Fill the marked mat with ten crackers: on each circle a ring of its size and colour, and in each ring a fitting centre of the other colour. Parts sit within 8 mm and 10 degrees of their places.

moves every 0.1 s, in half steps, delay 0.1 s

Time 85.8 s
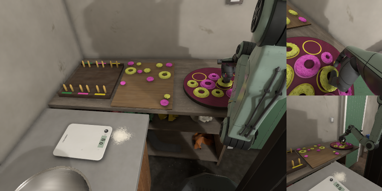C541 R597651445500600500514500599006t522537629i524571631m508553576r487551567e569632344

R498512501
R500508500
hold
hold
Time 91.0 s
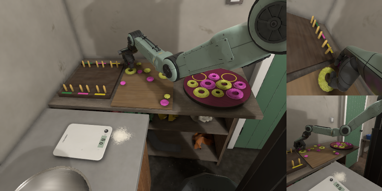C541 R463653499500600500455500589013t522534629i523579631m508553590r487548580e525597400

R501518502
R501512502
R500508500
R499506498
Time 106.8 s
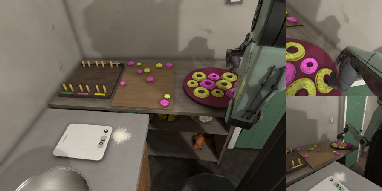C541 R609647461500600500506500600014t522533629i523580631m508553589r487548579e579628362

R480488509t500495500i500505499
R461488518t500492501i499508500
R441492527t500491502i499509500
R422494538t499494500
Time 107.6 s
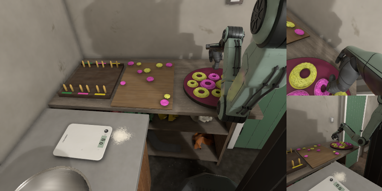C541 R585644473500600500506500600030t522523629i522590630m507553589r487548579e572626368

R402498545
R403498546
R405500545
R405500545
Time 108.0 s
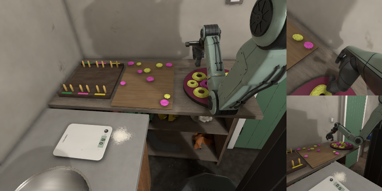C541 R563644483500600500506500600030t521523629i522590630m507553589r487548579e565624376

R405500545
R403506544
R408514543
R427524535
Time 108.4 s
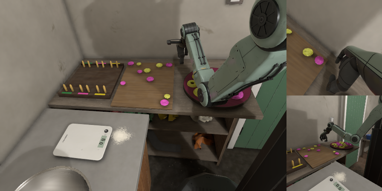C541 R542645493500600499506501600030t521523629i522590630m507553589r487548579e557619384

R450532523
R475530510
R493520505
R500512500
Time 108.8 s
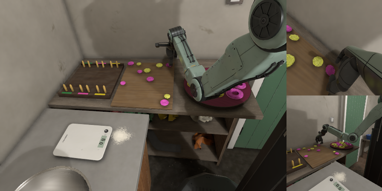C541 R530651499500600500506500600030t521523629i522590630m507553589r487548579e552616388

hold
hold
hold
R501508502
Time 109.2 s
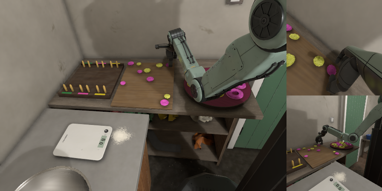C541 R529652499500600500506500600030t521523629i522590630m507553589r487548579e552616387

R501516502
R501516502
R500512500
R500506500
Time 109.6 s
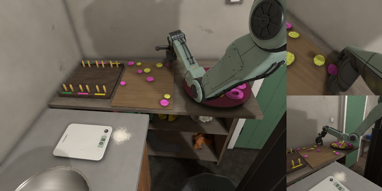C541 R530655500500600500506500600030t521523629i522590630m507553589r487548579e552616387

R500504500
hold
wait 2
Rt501503500i500496500
Rt501507500i501493500
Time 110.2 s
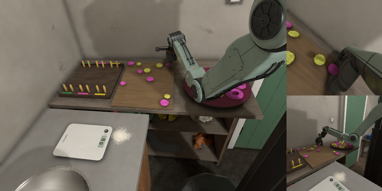C541 R530656500500600500506500600030t521523629i522590630m507553589r487548579e552617387

Rt501510500i501490500
Rt500510500i501490500
Rt500504500i500499500
R502502499499500498500t500500498i500498498m500500499r500500499
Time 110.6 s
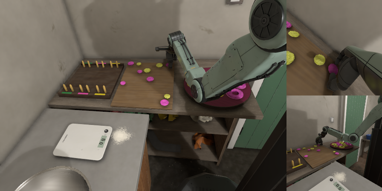C541 R530656500500600500506500600021t522528630i523584631m507553589r487548579e552617387

Rt501502497i501496497m501500496r500500496
R500502500
Rt501504499i501495499m500500496r500500496
Rt500504499m500500496r500500497
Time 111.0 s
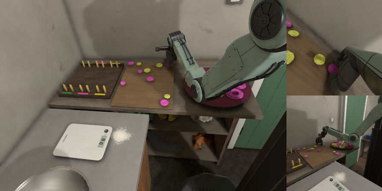C541 R530656500500600500506500600022t523528629i523584630m508553586r487548576e552617387

Rm500500496r500500497
Rm500500496r500501497
Rm500500496r500501497
R499496498
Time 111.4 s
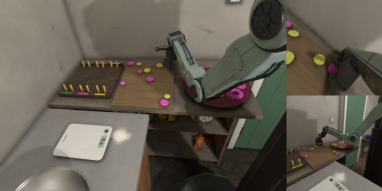C541 R530656500500600500506500600022t523528629i523584630m508553581r487549572e552616387

R499488498m500500497r500501497
R505474497
R514458492m500501498r500501498
R536454482500502500500
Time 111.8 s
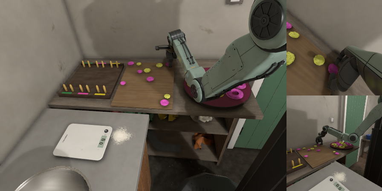C541 R530653499500600500505500600022t523528629i523583631m508553577r487550569e552616387

R562460466m500501499r500502499
R581474452
R591486448
R595496448498502501500
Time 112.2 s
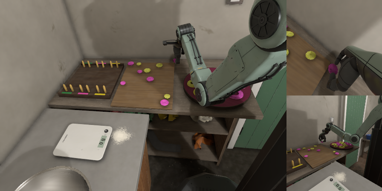C541 R542644492500600501506499600022t523528629i523583631m508554576r487552568e557620383

R595500448
R594502446
R594502446499502498500
R594502446
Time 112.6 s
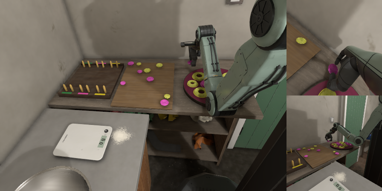C541 R563644481499600501507499600022t523528629i523583631m508554576r487552568e565625373

R595502448
R594500449
R592502447497502500500
R592504447
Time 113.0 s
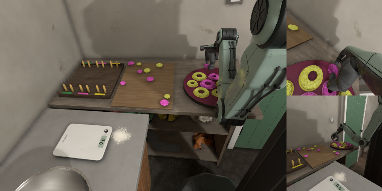C541 R584644469500600501508499600022t523528629i523583631m508554576r487552568e571628364

R592508450
R579514456499502498500
R559520466
R538522478
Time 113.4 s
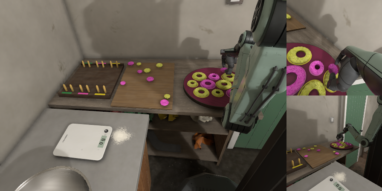C541 R604646458500600501509500600022t523528629i523583631m508554576r487552568e575629358

R519518489
R505512497
hold
hold
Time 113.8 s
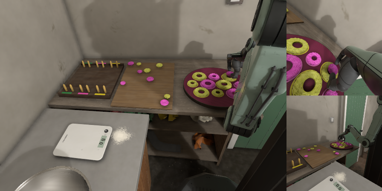C541 R609650454500600500510500600022t523528629i523583631m508554576r487552568e576630355

hold
R501506502500502500500
R500512503
R498512501
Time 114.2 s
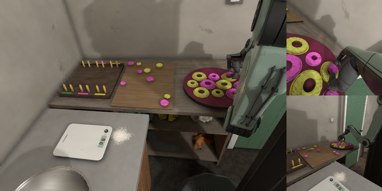C541 R609651455500600500510500599022t523528629i523583631m508554576r487552568e576630355

R500510500
hold
R500504500
hold
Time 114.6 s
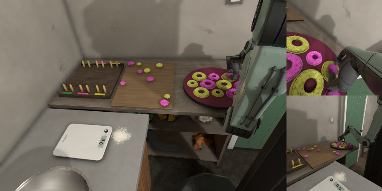C541 R609652455500600500511500599022t523528629i523583631m508554576r487552568e575630354

hold
Rt499503499i500496499
Rt500501500i500499500
Rt500499500i500501500
hold
Rt500498500i500502500
hold
Rt500497500i500503500
Rt499496500i499505500m500499506r500498505
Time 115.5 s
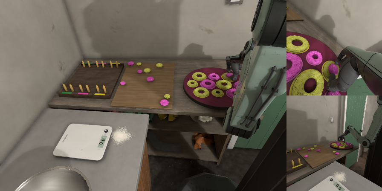C541 R609653455500600500510500599026t522525629i523586630m508554576r487552568e575630354

Rm500500507r500497508
Rm500500507r500497508
R500498500m500500507r500499506
R500488500m500499506r500499504
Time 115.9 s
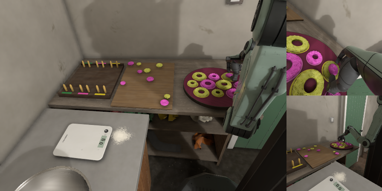C541 R609653455500600500510500599031t521522629i522590630m508554583r487549576e575630354

R498476501m500499505r500500503
R481468508
R459466519r500500501
R434474532
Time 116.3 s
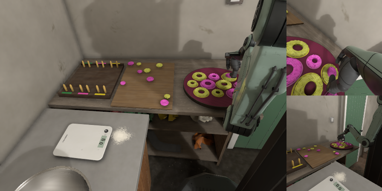C541 R606647456500600500511500599030t521522629i522590630m508553589r487549579e576630356

R414482541
R405490545
R405498545
R405500545
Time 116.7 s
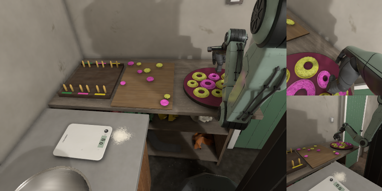C541 R587644465501600500511500599030t521522629i522590630m508553589r487548579e572629361

R405498545
R405500545
R405500545
R406500544501498502500
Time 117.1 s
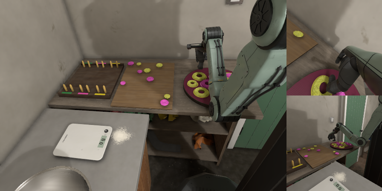C541 R566644476501600500511500599030t521522629i522590630m508553589r487548579e566627368

R406498544
R405498545
R405498545
R405500545
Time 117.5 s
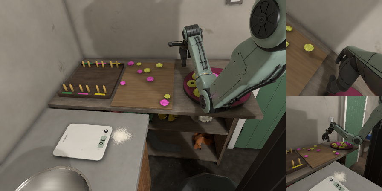C541 R545644486500600499510501599030t521522629i522590630m508553589r487548579e559623377

R405502545
R406508544
R411514543
R430524532
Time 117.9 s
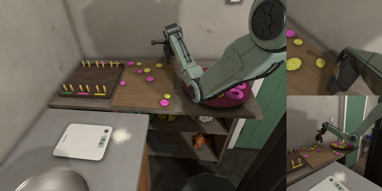C541 R523645496500600499510501599030t521522629i522590630m508553589r487548579e549616387

R452532522
R476530512
R492520506
R501510502
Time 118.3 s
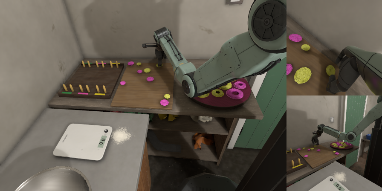C541 R514651501500600499510501600030t521522629i522590630m508553589r487548579e544612391

R502504499
hold
hold
R500508500
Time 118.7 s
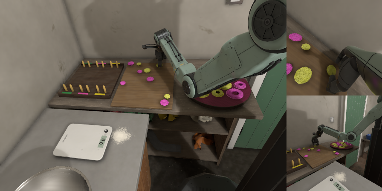C541 R514652501500600500510500600030t521522629i522590630m508553589r487548579e544613391

R500516500
R500516500
R500512500
R500508500
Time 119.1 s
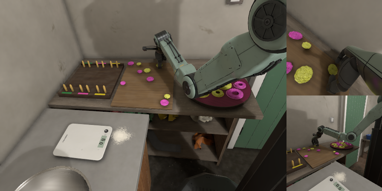C541 R514655501500600500510500600030t521522629i522590630m508553589r487548579e544613390

R502506499
hold
R500500500
hold
hold
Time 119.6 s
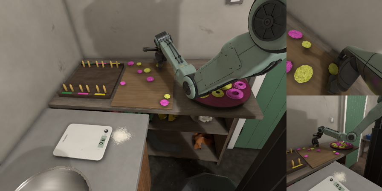C541 R514656501500600500510500600030t521522629i522590630m508553589r487548579e544613390

Rt500502500i500498500
Rt501505499i501495500
Rt501509499i501492500
Rt500510500i501490500
Rt500510500i500495500
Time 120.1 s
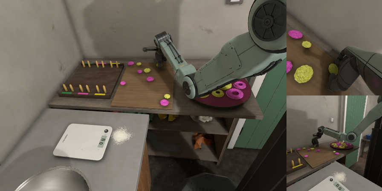C541 R514656501500600500510500600022t522528629i523584631m508553589r487548579e544613390

Rt500499499i500499499
Rt501501498i501496498m500500497r500500497
Ri501495497m500500496r500500496
Rt501504499i501495499
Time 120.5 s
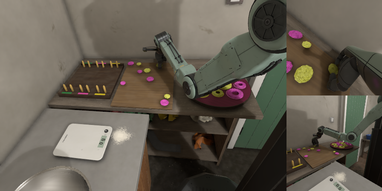C541 R514656501500600500510500600022t522527629i523583630m508553588r487548578e544613390

Rm500500496r500500497
Rm500500496r500500497
Rm500500496r500500497
Rm500500496r500501497
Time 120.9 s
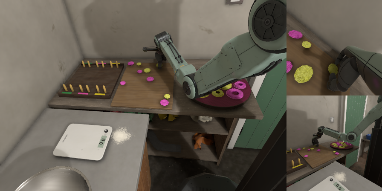C541 R514656501500600500510500600022t523527629i523583631m508553582r487548573e544613390

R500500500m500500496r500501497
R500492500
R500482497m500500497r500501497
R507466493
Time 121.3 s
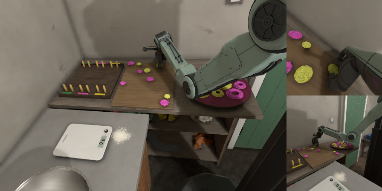C541 R514655501500600500510500600022t523528629i523583631m508553578r487549570e544613390

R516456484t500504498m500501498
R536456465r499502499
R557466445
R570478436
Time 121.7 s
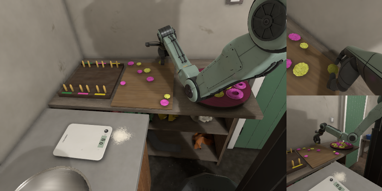C541 R520646495500600501510499600020t523529628i523582631m508554576r486551568e546615388

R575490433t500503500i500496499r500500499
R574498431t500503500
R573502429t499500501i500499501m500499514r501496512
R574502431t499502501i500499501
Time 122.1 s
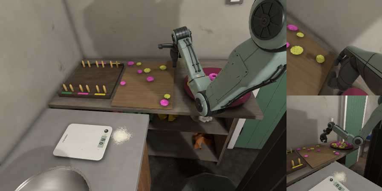C541 R536644480500600501510499600013t523533628i524577629m508554576r486552567e554623375

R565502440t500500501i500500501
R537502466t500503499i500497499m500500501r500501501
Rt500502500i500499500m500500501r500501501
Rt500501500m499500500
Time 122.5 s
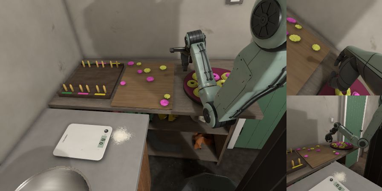C541 R547644469499600501510499600010t522535628i524576630m508552589r487548579e560628364

Rt500503500i500498500m500500498r500500499
Rt500500501i500501500m500500501r500499500
R500498500t500498500i500503500m500500501
R492498506t500494500i499508500r500500501
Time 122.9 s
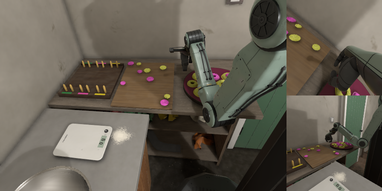C541 R547644470500600500510500600009t522536629i524575630m508552589r487548579e560628365

R483500514t500491501i499509500
R470500526t500490501i499511500
R455498537t500491500i499508500
R440498550
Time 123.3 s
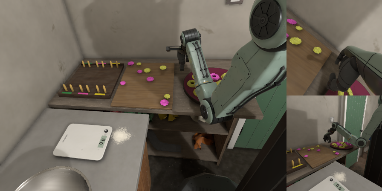C541 R541644474500600500510500600025t522526629i523587630m508552590r487548580e558627368

R431500558
R427508559
R430516557
R445526544
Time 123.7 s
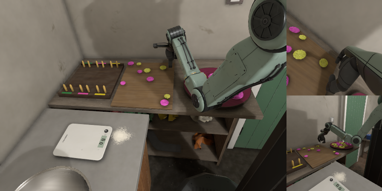C541 R526645487500600499510501600030t522522629i522590630m508552590r487548580e551621379

R465532530
R483530514
R495520503
R500510500
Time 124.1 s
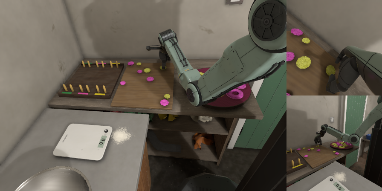C541 R519651493500600499510501600030t522522629i522590630m508552590r487548580e547618384

hold
hold
R500510500
R500516500
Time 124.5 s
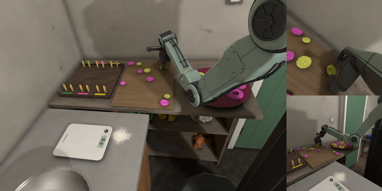C541 R519652493500600500510500600030t522522629i522590630m508552590r487548580e547618384

R500516500
R500512500
R500508500
R500506500
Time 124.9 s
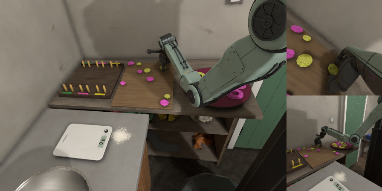C541 R519656493500600500510500600030t522522629i522590630m508552590r487548580e548618383

hold
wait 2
Rt500504500i500497500
Rt500507500i501493500
Rt500510500i501490500
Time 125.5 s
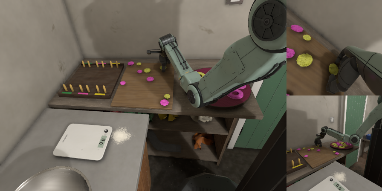C541 R519656493500600500510500600029t522523629i522589630m508552590r487548580e548618383

Rt500510500i501489500
Rt500500499i500500499
Rt500501498i500498498m500500497r500500498
Rm500500496r500500496
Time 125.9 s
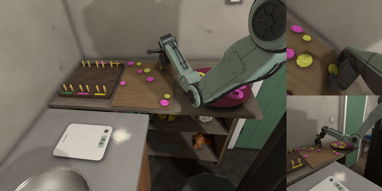C541 R519656493500600500510500600021t522528630i522584631m508552590r487548580e548618383

Rt501504499i501496499
Rm500500496r500500496
Rm500500496r500500497
Rt500504499i500495499r500500497
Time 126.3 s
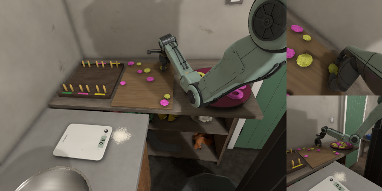C541 R519656493500600500510500600022t523528629i523584630m508552585r487549575e548618383

R500496500m500500496r500501497
R500488500
R505474497m500500496r500501497
R512458489
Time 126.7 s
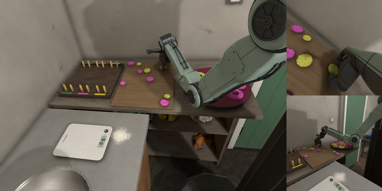C541 R519655493500600500510500600022t522528629i523584630m508553580r487549571e548618383

R529454475m501501497r500501497
R549460455
R565472440
R575484433m500501499r499501499
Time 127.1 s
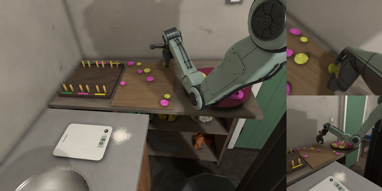C541 R526646487500600501510499600022t522528629i523584630m508553577r487550568e550621380

R578496430
R578500430
R578502430
R578502430
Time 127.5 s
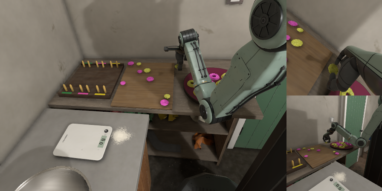C541 R542644472500600501510499600022t522528629i523584630m509554576r486551567e558627366

R578502430
R578502430
R576504431
R575508433
